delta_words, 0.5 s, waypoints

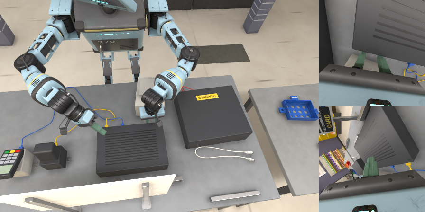R -203 830 367, 66 70 -26, -65 71 27, 0. L 7 938 478, 1 100 1, -98 1 -17, 33. Base. Camera 1012, 4 85 52, 100 -5 0

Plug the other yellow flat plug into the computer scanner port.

R down 2 near 2 tipaway 0 L right 4 near 28 tipaway 0 open 1 B500500500
